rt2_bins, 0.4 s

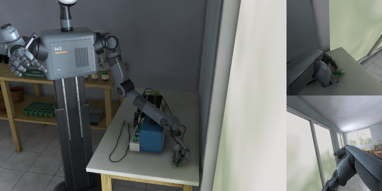R 505 -206 637, 72 50 -47, 69 -58 44, 96, tips 17 -13 122, 29 106 123, 6 107 125, -18 107 121. L 541 435 20, 30 -51 -81, -73 -67 16, 9, tips 16 -29 123, 25 -64 125, 6 -44 75, -13 -40 67. Base. Camera 1576 -243 997, -82 37 -43, 41 91 1

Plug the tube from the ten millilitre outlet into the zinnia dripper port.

0 128 128 128 128 128 128 0 128 128 128 128 128 128 128 128 128 128 128 128 128 128 123 128 128 130 233 128 128 128 128 128 128 128 128 128 128 128 128 128 128 128
